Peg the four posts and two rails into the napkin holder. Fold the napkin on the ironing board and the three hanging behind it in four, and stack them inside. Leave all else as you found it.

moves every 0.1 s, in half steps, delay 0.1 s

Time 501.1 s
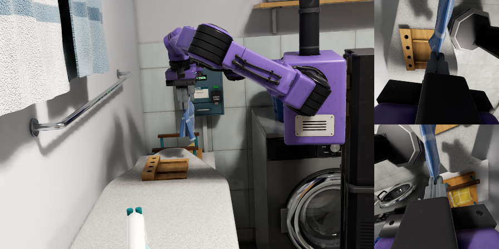C514 R500572639498599490402500521003e551553703 L493573609503599514598500480004e511518519

B500500426
B500500431
B500500438
B500500447
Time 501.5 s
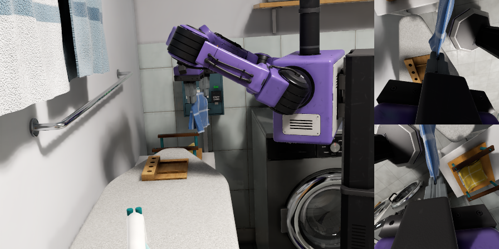C514 R514572661495599491409500542003e578553712 L501573633505599513591500459004e499518542

R499502497 L499502497 B500500457
B500500468
B500500480
B500500492
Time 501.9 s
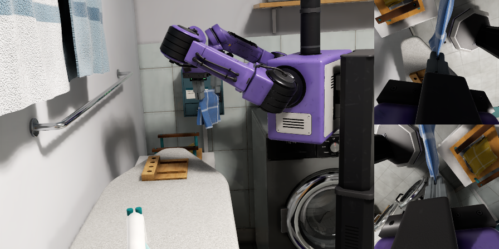C514 R524572673494599491415500553003e594553714 L508573646507599512585500447004e494518556

R499502497 L498502495
hold
hold
hold
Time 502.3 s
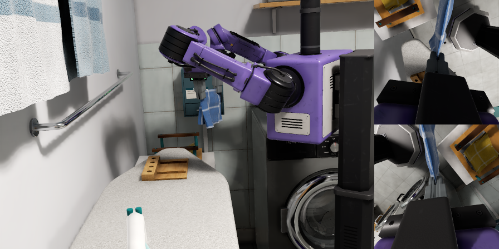C514 R525572674494599492416500555003e596553714 L509573647507599512584500446004e493518557

hold
hold
hold
R494502513502494501500e502494501 L496502511502496501500
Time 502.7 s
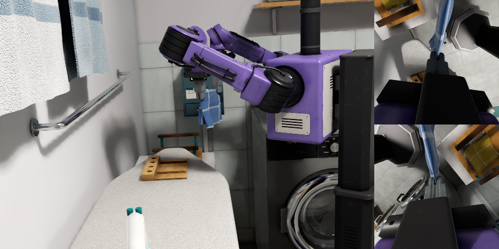C514 R525572673494599491416500554003e596553714 L508573647507599512584500446004e493518557

R484504528501490503500e504490501 L491502525501490503500
R473506548502486505500e500498500 L486504542502486505500
R464508560504484508500 L480506552504484508500
R457512568505482510500e496514499 L475510561505482510500
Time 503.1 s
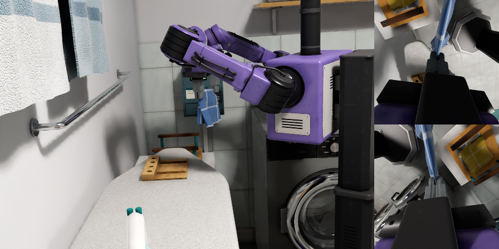C514 R522573678493599492413498550003e596552714 L507573651505599513587502450004e494518560

R452514572506480513500 L469512564506480513500
R448516571507480515500 L468516563508480513500
R446518570507480515500e489518494 L466518562507480515500
R443520567507482515500e486522491 L462520561507482515500
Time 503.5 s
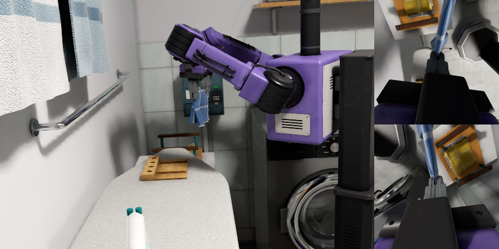C514 R513575692486599494408489537003e595556714 L501575663495598517592511462004e497518569

R442522564507482517500e481522489 L461522558507482517500
R440524562506482519500e482522490 L459524556507482517500
R439526559506482519500e482514490 L458524555506482519500
R437526559506482519500e484504490 L456526554506482519500
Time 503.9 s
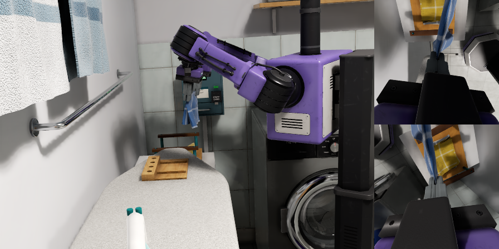C514 R502579704477597495406479526003e592560712 L494579674483597519594521474004e500519579

R432528557505482521500 L452530553505480521500
R427532557505482523500e477504486 L448536552503480522500e528532559
R423538556504482525500e474506483 L444542552502480524500
R422542553505484527500 L442546550502482524500
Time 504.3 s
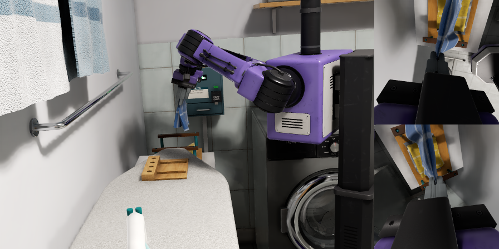C514 R491583713468594494406469516003e587561709 L486583683471594518593532484004e505523589

R425544546503484527500 L444548544502484524500
R435544535503490527500 L448548535502488524500
R443542525504494525500e488510487 L452548523502494524500
R452542515504498525500 L454548516502496524500
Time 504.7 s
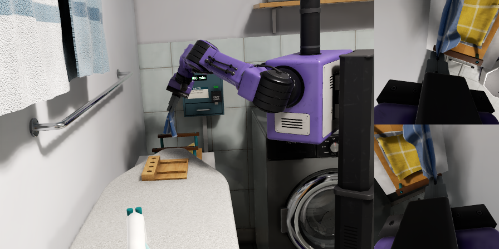C514 R477592722453588492412453505003e582563705 L475592692454588515588547495004e511532600

R456540510503500522500 L460546512500498523500
R461544508503502522500 L463548508501500522500
R464544507503502522500 L468548508499500521500
R471544505504502520500 L471548505500500519500
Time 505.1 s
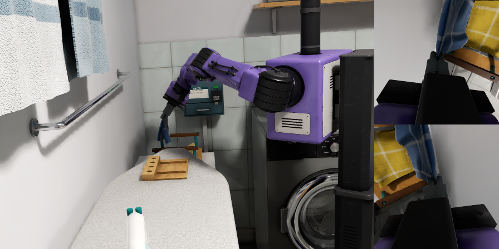C514 R470598724443582493418443504003e581566704 L468599693444581514582557496004e514538605

R476540502502500518500 L477544505500500517500
R482532502501500515500 L484538503501500515500
R489526500500502511500 L487528500500500511500
R494516500502502507500 L494516500500500506500
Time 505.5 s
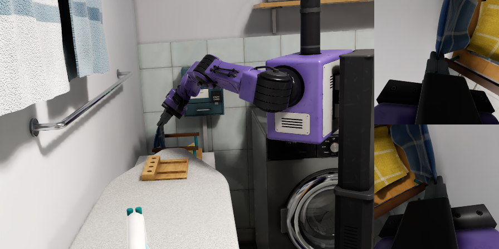C514 R465606725434575494425434504003e581571703 L463607694435575514575566496004e516544607

R498508499
hold
L501502498
hold
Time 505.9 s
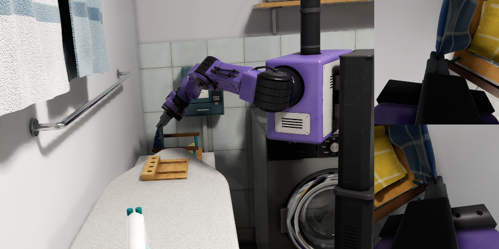C514 R464607725432573495427432504003e582572703 L463609694433573514573568496004e517546608

hold
hold
hold
hold
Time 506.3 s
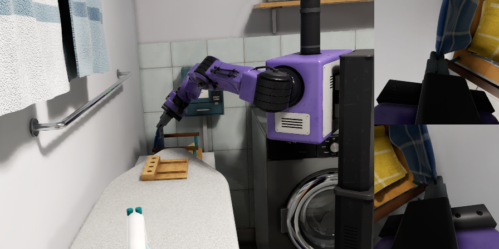C514 R464607725432573495427432504003e582572703 L463609694433573514573568496004e517546608

hold
hold
hold
hold
hold
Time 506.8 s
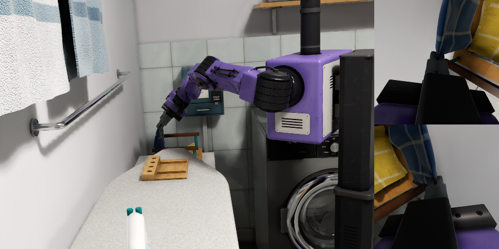C514 R464607725432573495427432504003e582572703 L463609694433573514573568496004e517546608

hold
hold
hold
hold
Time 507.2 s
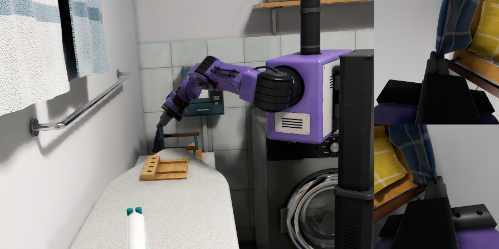C514 R464607725432573495427432504003e582572703 L463609694433573514573568496004e517546608

R500506500499500502500 L498508499501498504500
R498512499500500506500 L498514499500498506500
R497520501501500509500 L497520501499498508500e506518502
R497524501502500511500 L496524501500500511500e504520506
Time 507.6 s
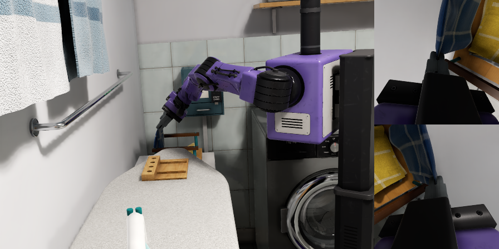C514 R464608725430571495429430504003e583573703 L462611694431571514571570496004e517546608

R498528499502502511500 L497528501500500513500e506526508
R498528499502502511500 L500532500498500512500e508528507
R502526501 L502528501499498508500e506528506
R505528498502500505500e513522498 L505530498500498506500e507526505
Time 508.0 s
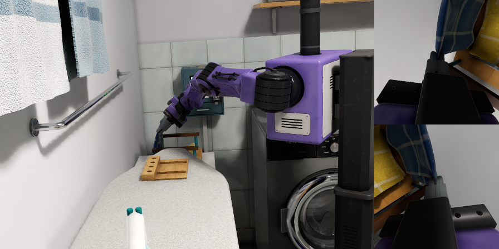C514 R464613725425566497434425503003e585577704 L462615694426566513566575496004e518551609

R511526498501502504500 L511528498501498504500e506516506
R520524498 L520526498499498504500e508514503
R528522499501502503500 L528526499e504514501
R532522499 L532526499e501514503
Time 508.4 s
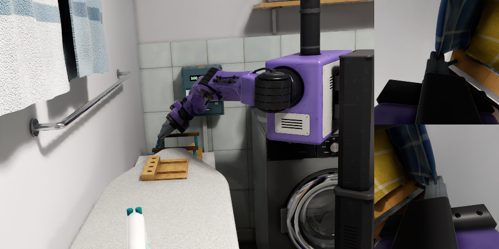C514 R466617725424565498435424504003e589581704 L464620694424564512564576497004e520555610

R532522499 L532524499e499514502
R530524498500502500500 L530524498497498501500e504518499
R530522498502502501500 L530524498
R533524497 L532526499
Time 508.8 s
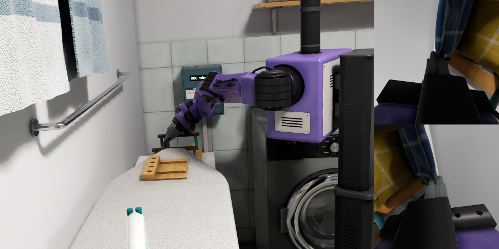C514 R472621725423564499436423503003e595583707 L470624694424564510564577497004e520558610

R535518497 L534522499
R535520497 L535522497500498500500e504514501
R535520497 L535522497
R533520497 L535524497
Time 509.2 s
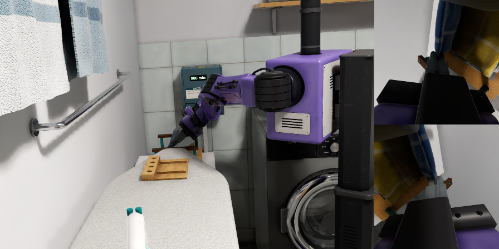C514 R478624724423564500436423503003e602585709 L477628694424564510564577497004e522561611

R533520497 L532522499e506510502
R532518499 L532522499e503516499
R532518499 L532520499e501516496
R530516498 L530520498
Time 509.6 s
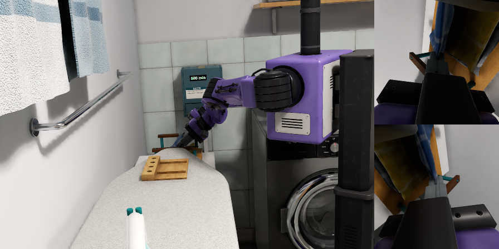C514 R484627724423564500436423503003e609586711 L482632693424564509564577497004e523564611

R530516498498498499500 L530520498
R530518498 L530518498500502500500e501514498
R530516500498498499500 L530518498
R526514498498498499500e527506501 L526516498
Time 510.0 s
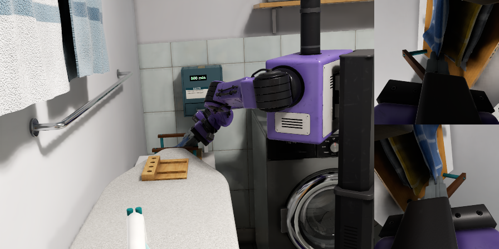C514 R490630724423564499436423503003e614587712 L488635693424564510564577497004e524566611

R522512497 L522514499
R516508497497498501500 L517510500502502501500
R509506499
hold
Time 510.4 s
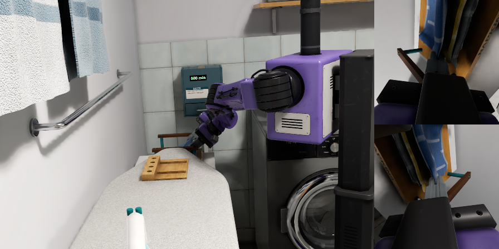C514 R494632723423564497436423504003e618588712 L492637693424564511564577496004e524568611

R500502500
hold
hold
R498500499500500500509 L498500499500500500509
R496498501500500500519 L496498501500500500519
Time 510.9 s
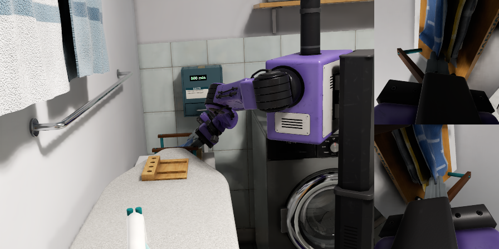C514 R494632723423564497436423504003e619588712 L492637693424564511564577496004e524568611

R494494500 L494494500
R494492500500500500510 L494492500501500498509
R494490500 L494492500
R494490500 L494492500
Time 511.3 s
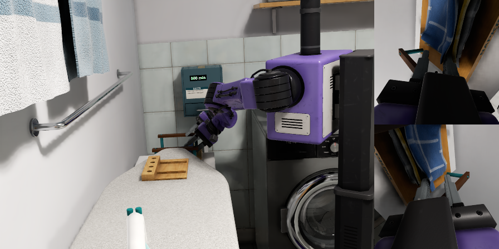C514 R493631724423564497436423504032e618587712 L491636693424564511564577496032e523567611

L498494499
R503498499 L503496499
R509498499 L509498499
R513496500 L511496500
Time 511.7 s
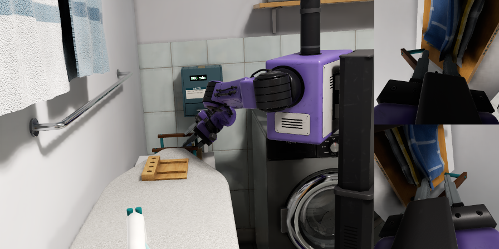C514 R492630723423564497436423504032e617587712 L491634693424564511564576497032e522566610

R513494498 L515494501
R515494499 L515494499
R524490498 L524490498
R532486499 L530486498
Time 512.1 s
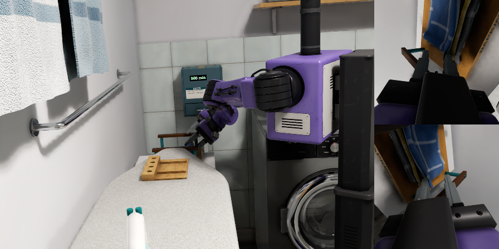C514 R495628723423564497436423504032e620586713 L493633693424564511564576497032e522565611

R539484497 L539484499e501494503
R537484496 L539484499e501500503
R524490498 L526490498
R511496500
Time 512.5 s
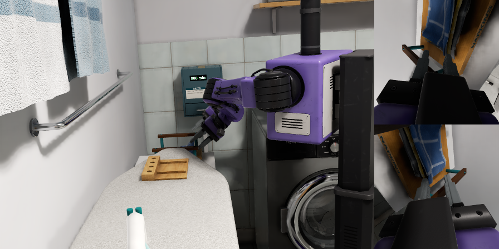C514 R501625723423564497436423504032e627583715 L500630692424564511564577497032e522563611

hold
hold
hold
R503488499 L504488499499498502500
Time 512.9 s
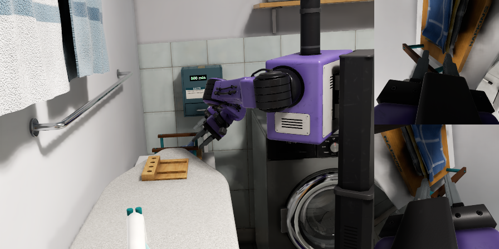C514 R503625723423564497436423504032e628582715 L501630692424564511564576497032e522563611

R505476498502500501504 L508474496499498502505
R509458499e511488504 L511454493
R512448496502502501510e517482506 L510442489499500502510
R513438494501502503500e518466510 L512430485
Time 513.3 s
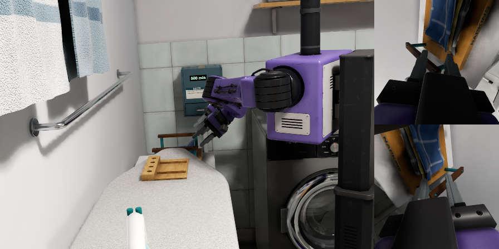C514 R504621723423564497436423503036e629581716 L502625692424564511564577497037e521560611

R513432492501502503510e519458513 L514424479497498503509e479454488
R517432489501502503500 L514422473e479450488
R518434485502504501509 L513424469497498501510e475446481
R518434479502508501500 L509422456497502501500e466438471
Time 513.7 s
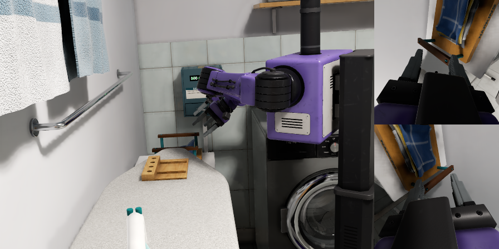C514 R506608722422563499437422503056e633575717 L505612688423563510563578496056e517552609

R517434474504512501510 L506424447497504503509e462436463
R519438469504514501500 L502428439497506503500e460436456
R519442469504514501505 L500436439497506503505e463438453
R518456472502514501500 L500448445497504501500e470448458
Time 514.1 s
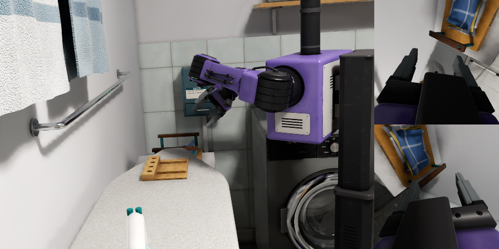C514 R510596717422562506438422506075e636570718 L506597680422562511561579494075e510541603

R514466479502512501500 L501460456497504501500e478460465
R508484488 L498478474
R504494495
hold
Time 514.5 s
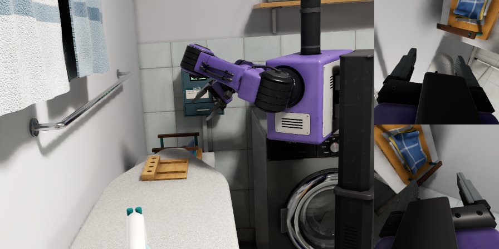C514 R513589713422561512439421510080e638568718 L506589671422561513560579491080e506533596

hold
hold
hold
hold
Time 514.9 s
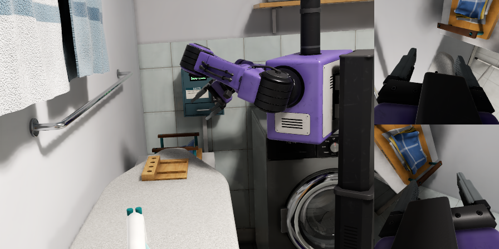C514 R513589713422562512439421510080e638568718 L506589671422561513560579491080e506533596

hold
hold
hold
hold
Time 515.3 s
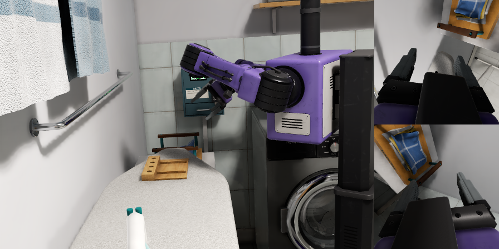C514 R513589713422562512439421510080e638568718 L506589671422561513560579491080e506533596

L501502498
hold
